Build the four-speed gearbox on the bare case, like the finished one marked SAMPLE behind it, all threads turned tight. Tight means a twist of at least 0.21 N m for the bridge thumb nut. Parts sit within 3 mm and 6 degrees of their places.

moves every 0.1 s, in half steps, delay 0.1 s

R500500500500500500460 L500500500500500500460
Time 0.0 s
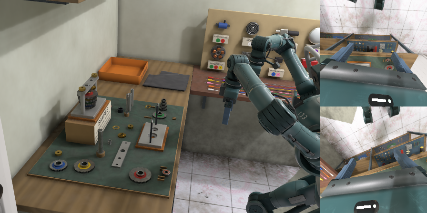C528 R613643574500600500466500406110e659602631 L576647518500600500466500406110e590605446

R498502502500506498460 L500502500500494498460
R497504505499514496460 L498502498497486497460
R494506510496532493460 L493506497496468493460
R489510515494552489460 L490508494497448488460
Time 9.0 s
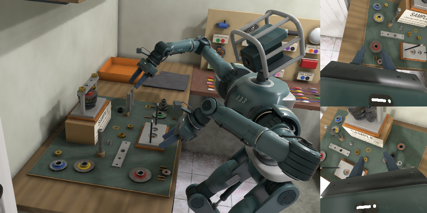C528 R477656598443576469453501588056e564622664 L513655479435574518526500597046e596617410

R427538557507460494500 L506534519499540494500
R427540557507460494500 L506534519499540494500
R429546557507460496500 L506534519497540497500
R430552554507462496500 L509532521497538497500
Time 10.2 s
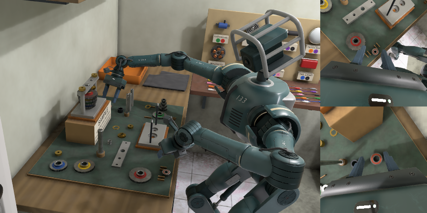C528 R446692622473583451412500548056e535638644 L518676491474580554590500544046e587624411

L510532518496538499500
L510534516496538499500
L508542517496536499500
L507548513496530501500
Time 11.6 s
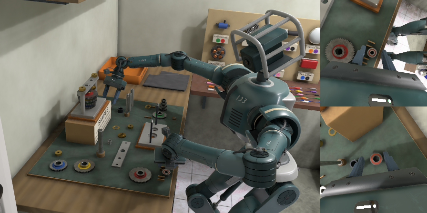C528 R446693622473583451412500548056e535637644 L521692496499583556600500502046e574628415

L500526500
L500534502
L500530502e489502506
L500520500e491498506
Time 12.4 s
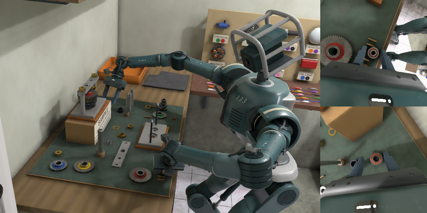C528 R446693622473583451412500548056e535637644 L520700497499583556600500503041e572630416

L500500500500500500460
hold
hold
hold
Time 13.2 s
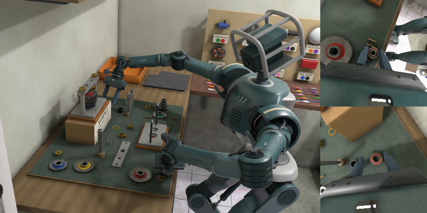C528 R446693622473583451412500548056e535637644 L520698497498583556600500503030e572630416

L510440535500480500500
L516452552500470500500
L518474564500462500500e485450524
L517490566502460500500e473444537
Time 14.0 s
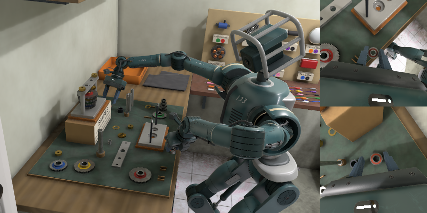C528 R446693622473583451412500548056e535637644 L525687519474583549589501546030e565614425

L497500570502458500500
L491498570502458500500
L483498571500458500500e436492592
L475498571500458500500e443492603
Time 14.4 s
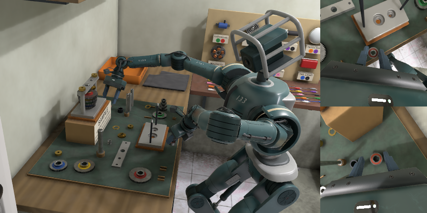C528 R446693622473583451412500548056e535637644 L525687534461583540572500570030e552613440

L471498572500458502500e450498607
L465498573502458502500e458504608
L457500575502458500500e467506610
L453500574500460500500e476510612
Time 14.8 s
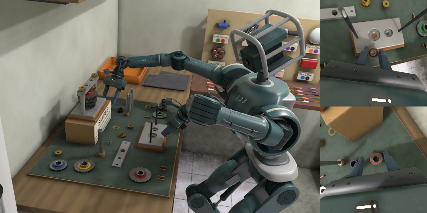C528 R446693622473583451412500548056e535637644 L518687549451583527548500588030e541612463

L453500574500460502500e483512608
L456502569500462502500e491514598
L462508560500468500500e497518587
L476518538500480500500
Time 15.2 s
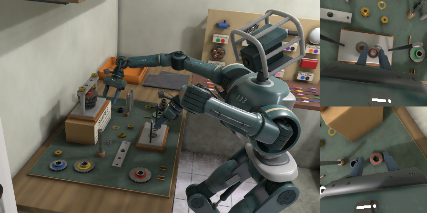C528 R446693622473583451412500548056e535637644 L509688564446583512521500598030e537615485

L489524517
L497518503
hold
L500502500500500500500
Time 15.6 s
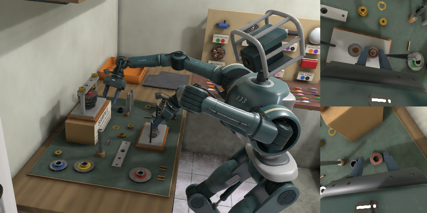C528 R446693622473583451412500548056e535637644 L506691568445583508515500599030e537618493

hold
hold
hold
L500500498502500508500
L500504498504500520500
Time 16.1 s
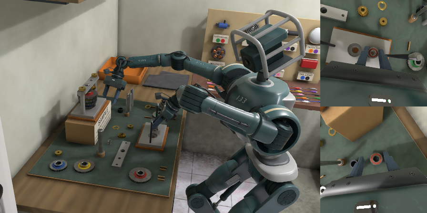C528 R446693622473583451412500548056e535637644 L506692568445583508515500599030e537618493

L502506500504500528500
L502506500504500528500
L502504500502500520500
L502504500
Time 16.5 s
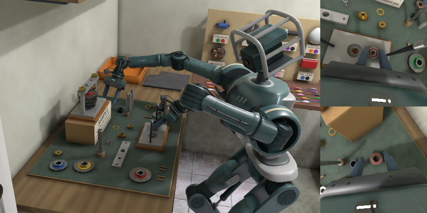C528 R446693622473583451412500548056e535637644 L506693567432573510515500599030e537618495

L502504500500500500500
L502504500499500494500
L500502500499500488500
L500500500498500482500
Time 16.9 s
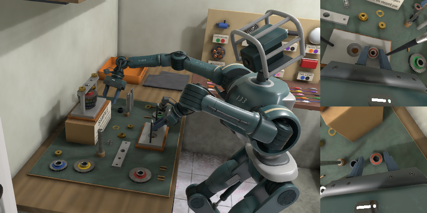C528 R446693622473583451412500548056e535637644 L507693567430570511515500599030e537618496

L500500500497500478500
L500502500497500476500
L502504500497500478500
L502504500497500484500
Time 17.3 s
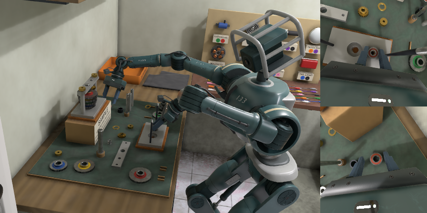C528 R446693622473583451412500548056e535637644 L506694567442581509515500599030e537619494

L502504500498500490500
L500504500500500498500
hold
hold
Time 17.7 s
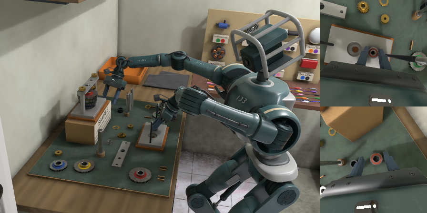C528 R446693622473583451412500548056e535637644 L506694567448585508515500599030e536620493

L500504500500500502500
hold
hold
L500500500
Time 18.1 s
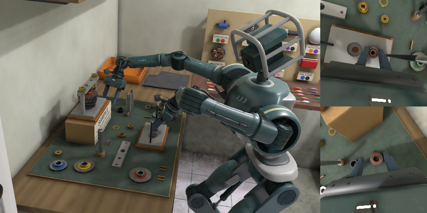C528 R446693622473583451412500548056e535637644 L506694567447584508515500599030e536620493

hold
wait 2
R500506500500500500495 L500500500500500500510
R498514500 L500498500500500500507
R496526501 L506490499
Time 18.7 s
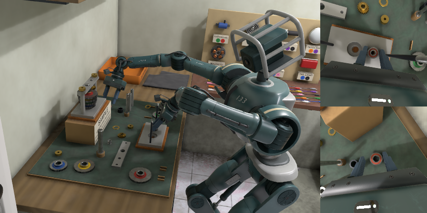C528 R446694622473583451412500548051e535637644 L506694567447584508515500599037e536620493

R494532501 L516478499
R496526501 L532454495
R498518500 L543430492
R500508500 L541408483
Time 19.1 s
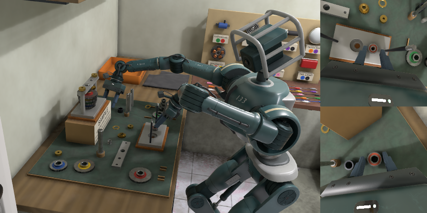C528 R445699622473583451412500548051e534641642 L510689567447584509515500599037e537617492

R500504500500500500460 L529402473498502500500
R500500500500500500460 L492412455
R500500500500500500460 L455432442500502500500
R500500500500500500460 L424458435500502500500
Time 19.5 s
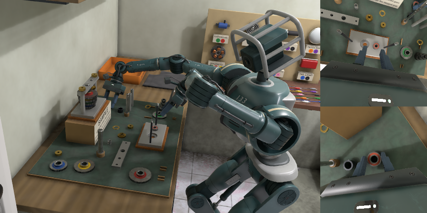C528 R445700623473583451412500548042e533641642 L514668560446584509516500599037e541607483

R498500500500500500490 L408480436500504502500
R498500500500500500490 L400492438e500516445
R500498500500500500490 L401494440500504502500e500518455
R500486500 L401492440e500520461
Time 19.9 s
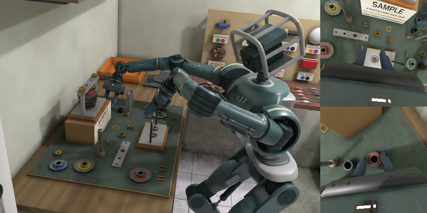C528 R445700622473583451412500548041e533641642 L495664547446584510519500598037e541608469

R500470500 L400494438
R502440498 L401492440500502502500
R505416495500502500500 L403494440498504502500
R513398485500508500500 L403492440498504502500
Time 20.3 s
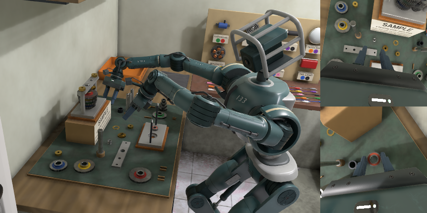C528 R445691622473583451412500548041e534638643 L474662534446583512521500598037e541613463

R523400472500516500500 L405494441500504502500
R535410455500522500500 L413502448
R547426443498528500500e557450543 L427512455500502502500
R557442432498534500500e555452537 L456524475
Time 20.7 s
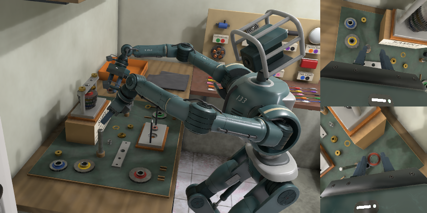C528 R451672615467583455419500559041e542627650 L455662522446583513523500597037e539619462

R562458427498538500500 L484528491
R565472422500538500500 L498518500
R566482420500538500500e525480511
R568492419498540498500
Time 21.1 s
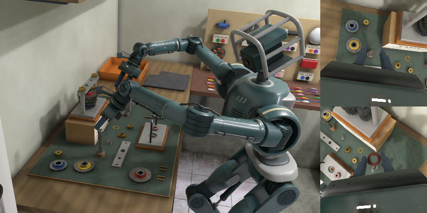C528 R464664600456583466438499578041e552618656 L451667520445583513523500597037e537623463

R569500421498540498500e500480492
R568510419498540500500e488478482
R568518419498540500500
R567528422498540498500
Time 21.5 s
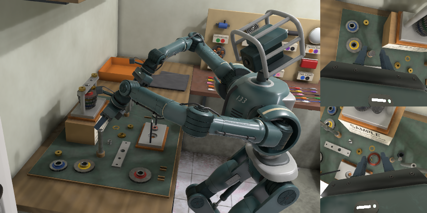C528 R478665583448583479462499593041e553614655 L451666520445583513523500597037e537623463

R565534424498540498500
R566542426498538500500
R566546426498536500500e445466408
R564548427498536498500e443472392
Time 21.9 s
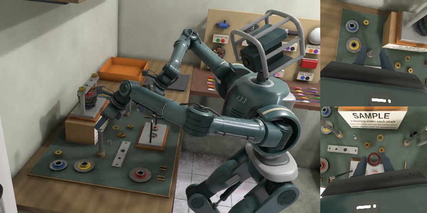C528 R492672568444583494489499599041e544607642 L451667520445583513523500597037e537623463

R562554429498536498500e443484381
R551566444498528498500
R535572462498520498500
R518560482498512498500
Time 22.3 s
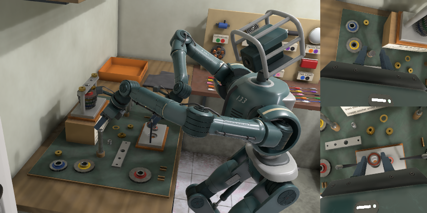C528 R504685555444583506511500599041e532604620 L451667520445583513523500597037e537623463

R507540492
R502520500
R500508500500500500500
R500500500
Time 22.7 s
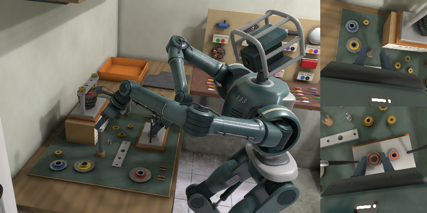C528 R505692553445583508515500599041e528609613 L451667520445583513523500597037e537623463

hold
hold
R498500502502500508500
R497502507504500520500
R500504508504500528500
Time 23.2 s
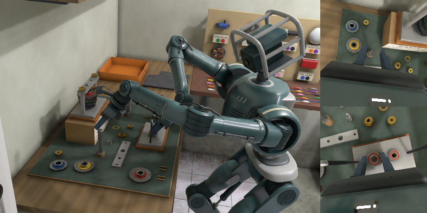C528 R505692554443582508515500599041e528609613 L451667520445583513523500597037e537623463

R501506506504500528500
R504506501502500520500
R504506499
R502502500500500500500
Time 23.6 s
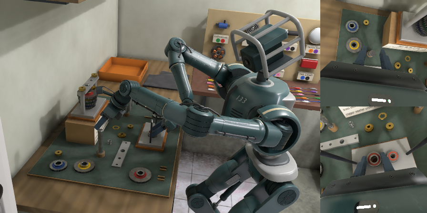C528 R505693555430570511515500599041e526611607 L451667520445583513523500597037e537623463

R500502500499500494500
R500502500497500488500
R500502500498500482500
R500500500497500478500
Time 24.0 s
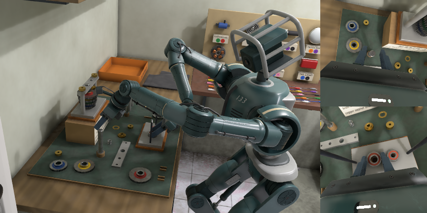C528 R505694555432573510515500599041e526611608 L451667520445583513523500597037e537623463

R500500500497500476500
R500502500498500480500
R500504500499500484500
R500504500498500490500
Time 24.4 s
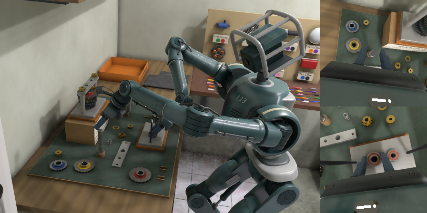C528 R505694555445583508515500599041e527611614 L451667520445583513523500597037e537623463

R500502500500500498500
R500502500500500502500
R500502500501500504500
hold
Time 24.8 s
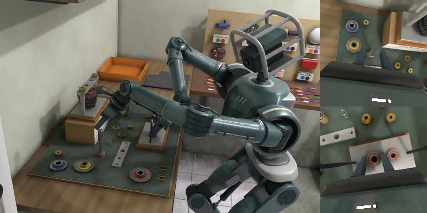C528 R505694555447585508515500599041e527611615 L451667520445583513523500597037e537623463

hold
R500502500500500500510 L500512500500500500492
R500500500500500500507 L502524500
R498488500 L502540500
